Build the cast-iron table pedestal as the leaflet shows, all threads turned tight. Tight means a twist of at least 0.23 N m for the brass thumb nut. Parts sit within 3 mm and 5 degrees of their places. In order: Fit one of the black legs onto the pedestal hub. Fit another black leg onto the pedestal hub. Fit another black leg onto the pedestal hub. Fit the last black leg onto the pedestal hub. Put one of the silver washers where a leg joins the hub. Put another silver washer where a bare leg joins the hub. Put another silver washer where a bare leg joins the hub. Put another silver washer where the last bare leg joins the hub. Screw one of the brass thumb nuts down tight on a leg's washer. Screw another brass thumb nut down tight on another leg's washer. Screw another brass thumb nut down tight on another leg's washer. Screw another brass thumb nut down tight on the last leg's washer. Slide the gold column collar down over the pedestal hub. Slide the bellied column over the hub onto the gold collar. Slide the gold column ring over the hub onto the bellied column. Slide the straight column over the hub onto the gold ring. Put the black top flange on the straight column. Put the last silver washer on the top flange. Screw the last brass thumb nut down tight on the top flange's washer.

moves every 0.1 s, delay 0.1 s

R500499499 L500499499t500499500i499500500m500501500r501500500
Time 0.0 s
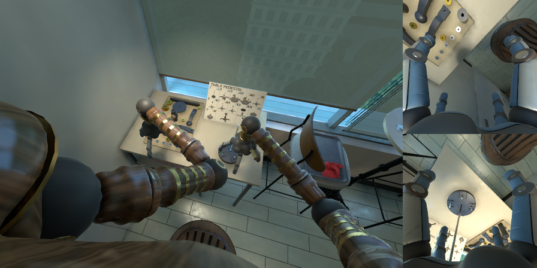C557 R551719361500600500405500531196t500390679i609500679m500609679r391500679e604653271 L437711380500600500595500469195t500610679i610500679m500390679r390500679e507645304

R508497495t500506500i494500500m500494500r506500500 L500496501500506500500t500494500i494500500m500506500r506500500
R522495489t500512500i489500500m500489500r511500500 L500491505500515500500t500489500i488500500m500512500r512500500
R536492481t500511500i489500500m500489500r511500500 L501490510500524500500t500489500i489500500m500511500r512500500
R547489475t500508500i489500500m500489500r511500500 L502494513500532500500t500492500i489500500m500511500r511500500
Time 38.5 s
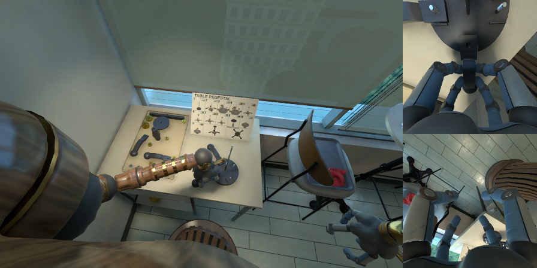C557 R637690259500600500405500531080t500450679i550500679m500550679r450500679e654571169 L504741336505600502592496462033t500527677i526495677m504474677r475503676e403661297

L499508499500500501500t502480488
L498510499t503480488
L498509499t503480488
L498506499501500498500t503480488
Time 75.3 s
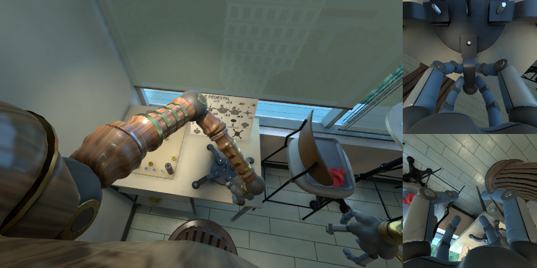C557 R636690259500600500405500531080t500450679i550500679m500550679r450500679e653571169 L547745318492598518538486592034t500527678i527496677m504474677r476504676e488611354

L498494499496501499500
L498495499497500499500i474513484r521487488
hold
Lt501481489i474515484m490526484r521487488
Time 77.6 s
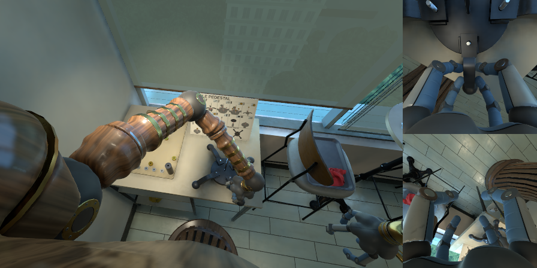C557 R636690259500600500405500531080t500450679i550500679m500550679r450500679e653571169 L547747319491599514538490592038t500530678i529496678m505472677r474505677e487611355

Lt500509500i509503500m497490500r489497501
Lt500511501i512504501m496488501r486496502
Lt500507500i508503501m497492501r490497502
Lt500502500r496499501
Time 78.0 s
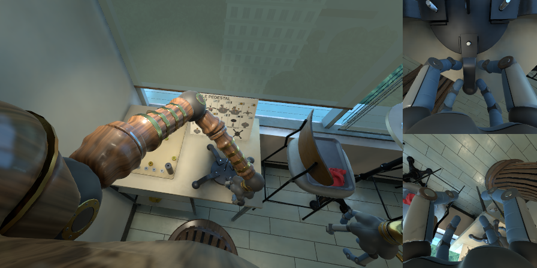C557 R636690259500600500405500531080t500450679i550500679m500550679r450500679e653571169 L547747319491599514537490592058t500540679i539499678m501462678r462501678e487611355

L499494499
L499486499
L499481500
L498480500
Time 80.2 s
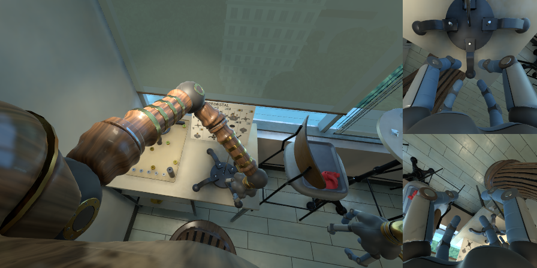C557 R636688259500600500405500531080t500450679i550500679m500550679r450500679e653569169 L547736319491599514537490592060t500540678i540500679m500460678r460500679e486604358

R499478499e501480501 L498479499e501480499
R498478499e501480502 L498479500e502480499
R498480499e501481502 L498480500e502481499
R499482499e501483502 L499481499e502482498
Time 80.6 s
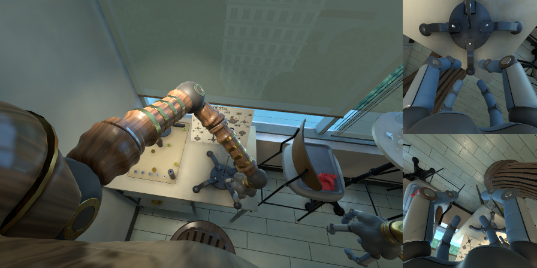C557 R636688259500600500405500531080t500450679i550500679m500550679r450500679e653569169 L547736319491599514537490592060t500540678i540500679m500460678r460500679e486605358

R499480500e501481502 L499480499e502481498
R498480499e501481502 L499481499e502481498
R498485499e501486502 L498486499e503485497
R498493499e501493502 L498493499e502492498
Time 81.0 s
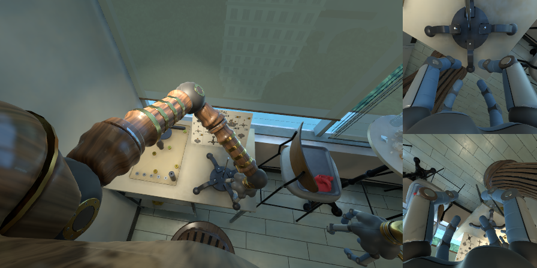C557 R636689259500600500405500531080t500450679i550500679m500550679r450500679e653570169 L547737319491599514538490592060t500540678i540500679m500460678r460500679e486605358

hold
hold
hold
hold
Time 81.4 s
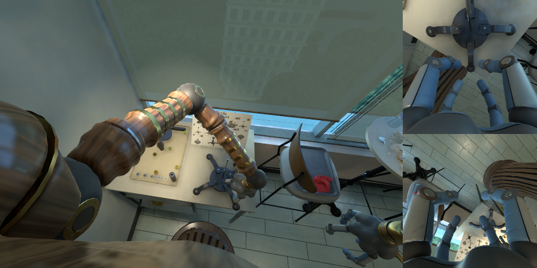C557 R636690259500600500405500531080t500450679i550500679m500550679r450500679e653571169 L547738319491599514538490592060t500540678i540500679m500460678r460500679e486606358

L497496500500499500500
L492486501500495499500t500495500i495500500m500505500r506500500
L483475503500490498500t500489500i489500500m500511500r511500500
L465473509501479496500t500489500i489500500m500511500r512500500
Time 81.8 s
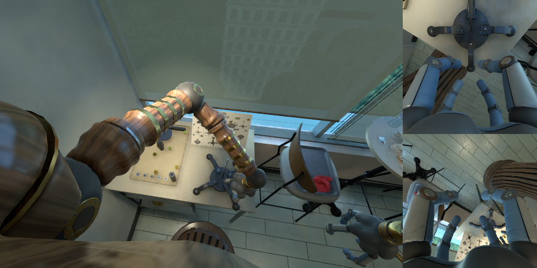C557 R636690259500600500405500531080t500450679i550500679m500550679r450500679e653571169 L546736319491599514534490593058t500539678i539500679m500461678r461500679e484605359

L449478514501468495500t500498500i496500499m500503499r504500499
R497498500 L442486515501463495500t500491496i486500494m500513494r514500494e430502515
L443493515501463495500t500497500i497500500m500503500r502500500e429506508
L445497514500464495500t500494498i492500497m500508497r509500497e428508502
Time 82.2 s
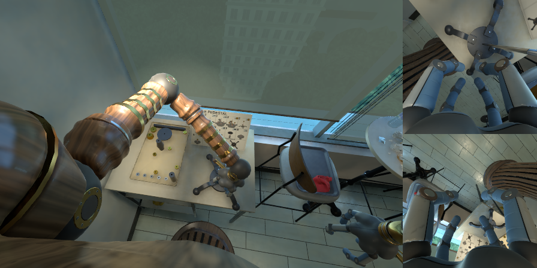C557 R636690259500600500405500531080t500450679i550500679m500550679r450500679e653571169 L527727324493599512492488599037t500529678i528500677m500472677r473500677e459603367

L447498513500465496500t500504502i506500503m500494503r495500503
L448499514500465496500t500501501i501500501m500498501r499500501
L448500514500465496500t500494498i492500497m500508497r508500497e434499489
L447500513500466497500t500499500i500501500m500500501r501500500e437496485
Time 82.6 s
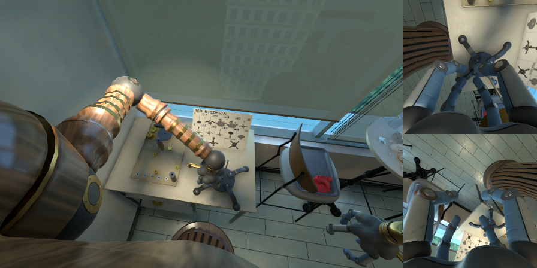C557 R637690259500600500405500531080t500450679i550500679m500550679r450500679e654571168 L505725331495600509441490580034t500527678i526500678m500473677r475500678e426606365

L447499514500466497500t500496498i493500497m500507497r507500497e434498478
L447500514500465497500t500504502i506500503m500495503r493500503e431501470
L446500514499465497500
L444500515499464497500
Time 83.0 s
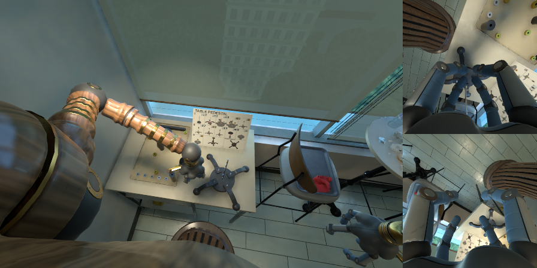C557 R637690259500600500405500531080t500450679i550500679m500550679r450500679e654571169 L482726337497600506408495538025t500523677i521500676m500479676r480500676e396605356

L443502515499463498500
L443506515499462498500
L443512516499462498500
L446521515499464499500
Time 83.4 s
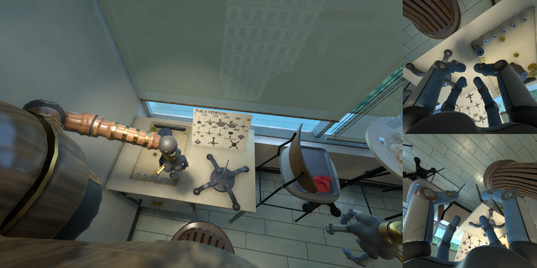C557 R637690259500600500405500531080t500450679i550500679m500550679r450500679e654571169 L458727344498600502402499482033t500527679i526500678m500474679r474500679e369605335

L454535512499469499500
L465548509499477499500
L481557505500488500500
L494561501e520534496
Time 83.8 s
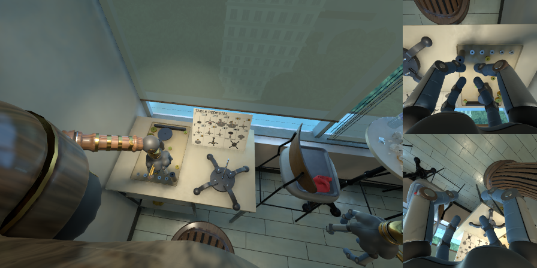C557 R638690260500600500405500531080t500450679i550500679m500550679r450500679e655571169 L438742350500600500421500439033t500527679i527500678m500474679r474500679e359613317

L499560500501500500500e524533500
L500554499e523533494
L500543498e520531488
L500529498e514527484
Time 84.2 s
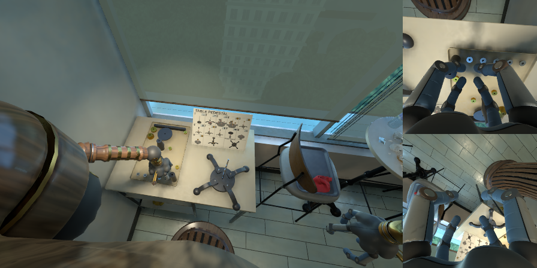C557 R637690260500600500405500531080t500450679i550500679m500550679r450500679e655571169 L436769350500600499423500436033t500527679i527500678m500474679r474500679e368628314

L499514499e507516489
hold
hold
hold
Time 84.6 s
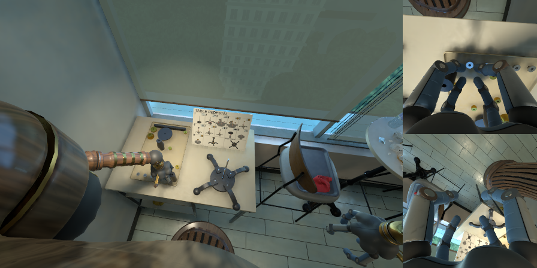C557 R637690259500600500405500531080t500450679i550500679m500550679r450500679e655571169 L436776350500600500423500436033t500527679i527500678m500474679r474500679e372635310

hold
hold
L500499499
hold
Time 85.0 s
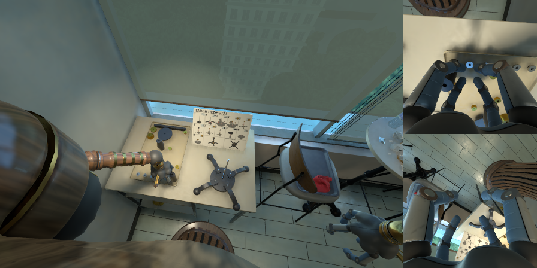C557 R637690260500600500405500531080t500450679i550500679m500550679r450500679e655571169 L436776350500600500423500436033t500527679i527500678m500474679r474500679e372635310

L500500499
hold
hold
L499511500
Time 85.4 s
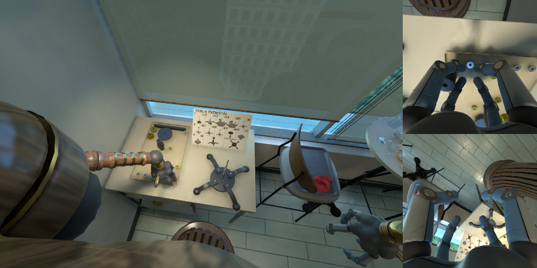C557 R637690260500600500405500531080t500450679i550500679m500550679r450500679e655571169 L437776350500600500423500436033t500527679i527500678m500474679r474500679e372635310

L499523500500499501500
L499526500e517520491
L499524499e515521484
L499518499e512516488
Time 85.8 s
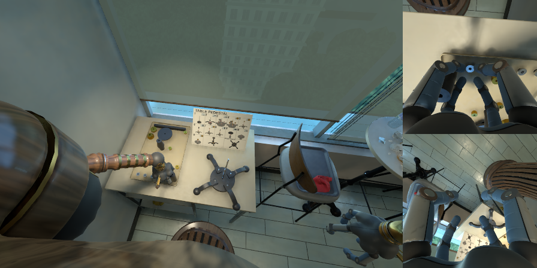C557 R637690259500600500405500531080t500450679i550500679m500550679r450500679e655571169 L437785351499600500423499436033t500527679i527500678m500474679r474500679e377640308

L499512499
L499506499
hold
hold
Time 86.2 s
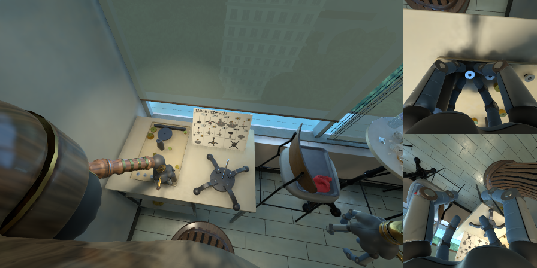C557 R637690260500600500405500531080t500450679i550500679m500550679r450500679e654571169 L437791351499600500423499436033t500527679i527500678m500474678r474500679e381645306

Lt500498500i498500500m500502500r502500500
Lt500496500i496500500m500504500r505500500
Lt500496500i496500500m500504500
Lt500496500i495500500m500505500r505500500
Lt500496500i495500500m500505500r505500500
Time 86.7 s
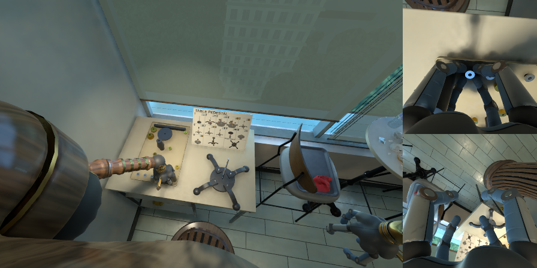C557 R637690260500600500405500531080t500450679i550500679m500550679r450500679e654571169 L437790351499600500423499436027t500523679i524500679m500477679r477500679e381645305

Lt500496500i495500500m500505500r505500500
Lt500498500i499500500m500505500r501500500
Lt500498498i496500497m500505497r505500497
Lt500495497i491500495m500509495r509500495
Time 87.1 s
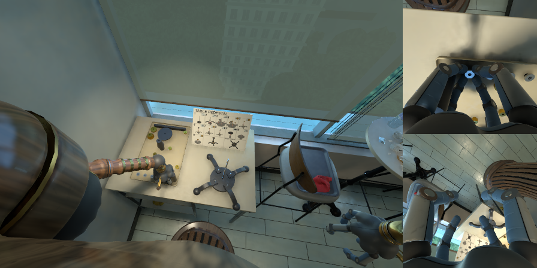C557 R637690260500600500405500531080t500450679i550500679m500550679r450500679e654571169 L437790351499600500423500436021t500520679i521500680m500480680r480500680e381645305

Lt500494497r509500495
Lm499507496
hold
L499498499
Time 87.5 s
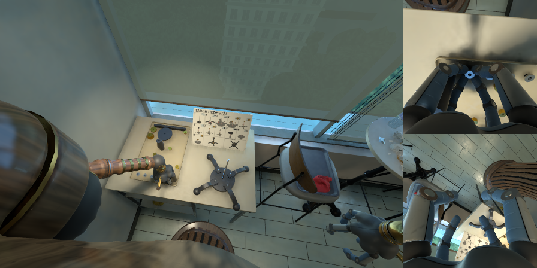C557 R637690260500600500405500531080t500450679i550500679m500550679r450500679e655571169 L437791351499600500423499436018t500519678i520501678m501481679r482500678e381645305

L500493499i492499496
L499486500
L499481500
L499480499
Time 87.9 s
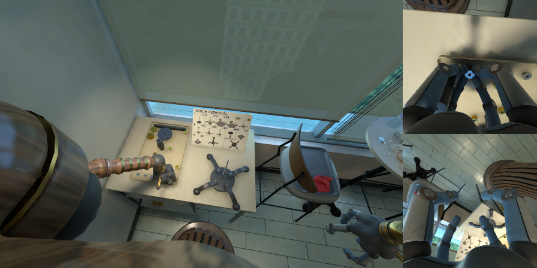C557 R637690260500600500405500531080t500450679i550500679m500550679r450500679e654571169 L436787351499600500424499436018t500519678i520500678m501481678r482500678e379643305

L499487499
L499495499
hold
hold
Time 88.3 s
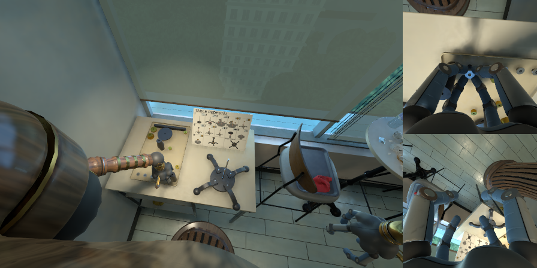C557 R637690260500600500405500531080t500450679i550500679m500550679r450500679e655571169 L437782351499600500423499436018t500519678i520500678m501481678r482500678e376641305

L500484500
L500466499
L498451499t500495497r508502496
L499441499
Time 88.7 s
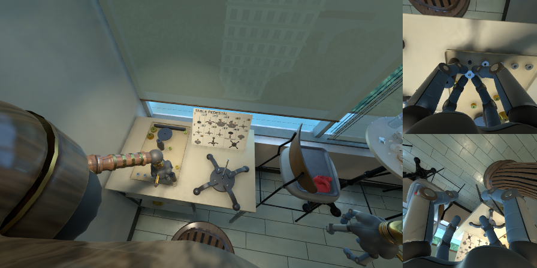C557 R637690259500600500405500531080t500450679i550500679m500550679r450500679e654571169 L437772350499600500423500436018t500519678i520500678m501481678r482500678e371637305

L502436499
L508436499
L516438500
L524442500
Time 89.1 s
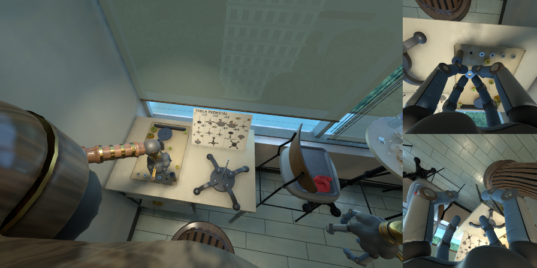C557 R638690260500600500405500531080t500450679i550500679m500550679r450500679e655571169 L439744351499600501424500436019t500519678i520500678m500481678r482501678e361625305

L537452499
L549465498
L559482498
L562498498500500499500
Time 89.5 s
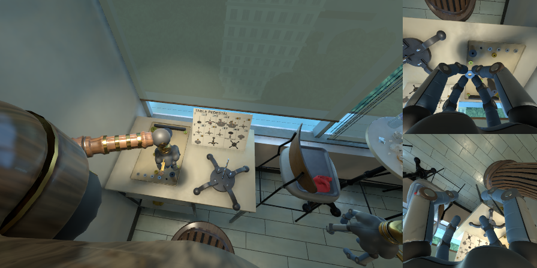C557 R638690260500600500405500531080t500450679i550500679m500550679r450500679e655571169 L457725351499600500423500436019t500519678i520500678m500481678r482501678e363623312

L559517498e546530523
L551532499
L536546498
L521554498
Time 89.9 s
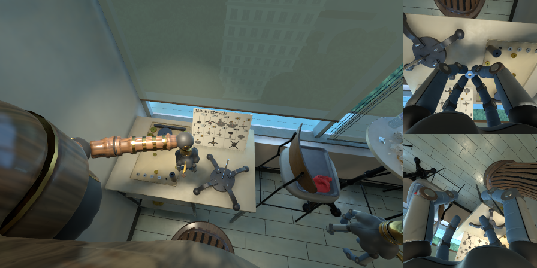C557 R637690259500600500405500531080t500450679i550500679m500550679r450500679e654571169 L481735350499600500423499436019t500519678i520500678m500481678r482501678e382636322

L509548498
L501536499
L498519499
hold
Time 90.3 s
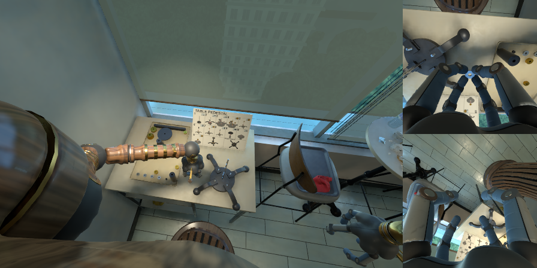C557 R637690259500600500405500531080t500450679i550500679m500550679r450500679e654571169 L485754350500600500423500436019t500519678i520500678m500481678r482501678e393644321

L498500500
hold
hold
hold
Le501495508
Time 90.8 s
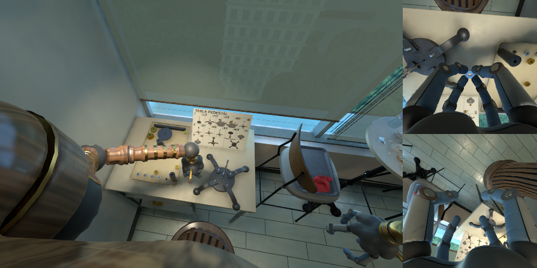C557 R637690259500600500405500531080t500450679i550500679m500550679r450500679e654571169 L485754350500600500423500436019t500519678i520500678m500481678r482501678e393645320

Le502487519
Le503482525
Le504481527
Le505480527
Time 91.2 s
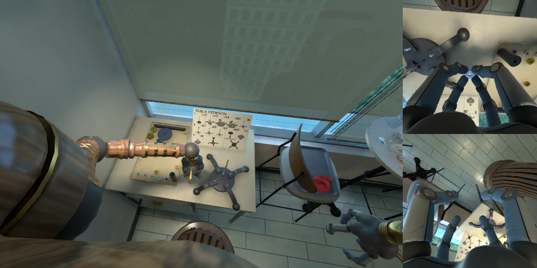C557 R637690259500600500405500531080t500450679i550500679m500550679r450500679e654571169 L485755350500600501424500436019t500519678i520500678m500481678r482501678e394640327

L499499499e507480527
L499499499e506485519
Li492500496r507500496
hold
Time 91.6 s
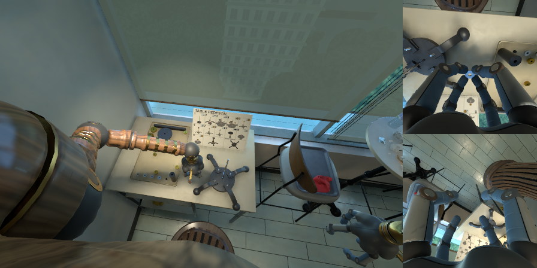C557 R637690259500600500405500531080t500450679i550500679m500550679r450500679e654571169 L485755350500600501423500436019t500519678i520500678m500481678r482501678e396632337

hold
hold
hold
L514504491501491497500
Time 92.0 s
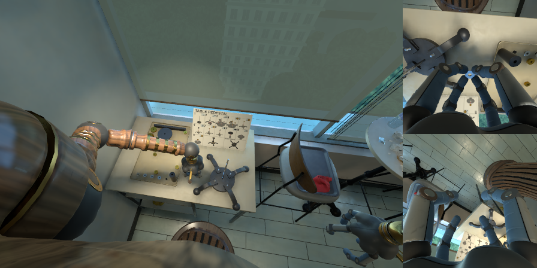C557 R637690259500600500405500531080t500450679i550500679m500550679r450500679e654571169 L485755350500600500423500436018t500519678i520500678m500481678r481500678e396632337

L531509483502480494500
L544513477502473492500
L550517477502472491500
L550522485501477493500
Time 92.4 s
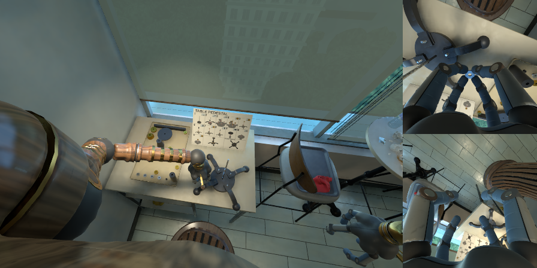C557 R637690259500600500405500531080t500450679i550500679m500550679r450500679e654571169 L501759342509600503447507415018t500519678i519500678m500481678r481500678e400643327

L545525496501485495500e539529478
L534523504501492497500
L522517507
L510509505
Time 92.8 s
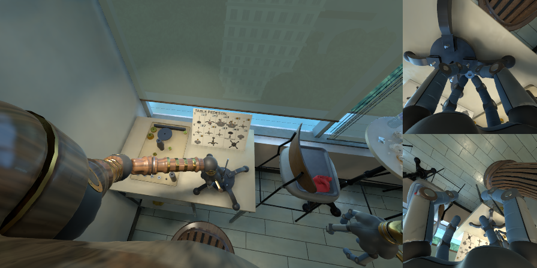C557 R637691260500600500405500531080t500450679i550500679m500550679r450500679e654571170 L518770342513599506466510407018t500519678i519500678m500481678r481500678e414657317

hold
Lr507502497
hold
hold
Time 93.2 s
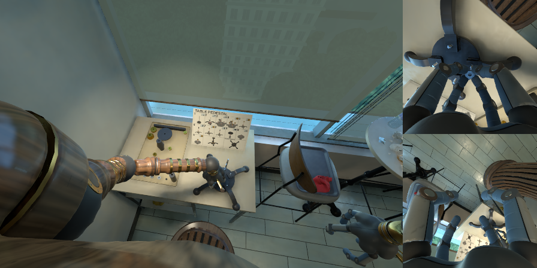C557 R637690259500600500405500531080t500450679i550500679m500550679r450500679e654571169 L520771342513599506466511407018t500519678i519500678m500481678r481501678e418658315

hold
L499507500500500499500
L498514501
L498514500499500499500
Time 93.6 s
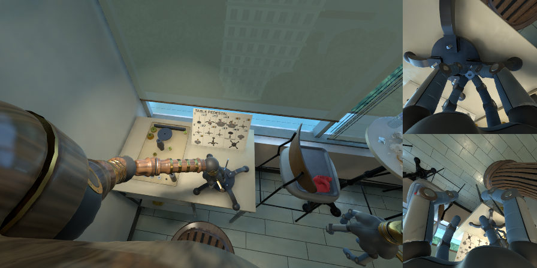C557 R637691260500600500405500531080t500450679i550500679m500550679r450500679e654571169 L520773343514599506466511407018t500519678i519500678m500481678r481501678e418658315

L498509499
L499505499
hold
L498501499
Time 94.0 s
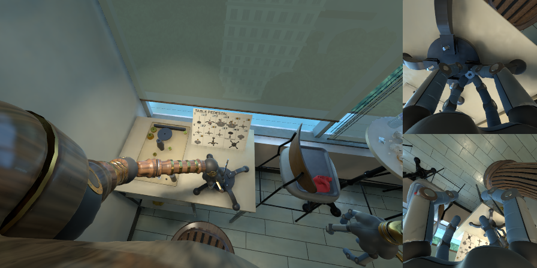C557 R637690259500600500405500531080t500450679i550500679m500550679r450500679e654571169 L520777343515599505466510407018t500519678i519500678m500481678r481501678e420659314

hold
L499501499
hold
L500501499
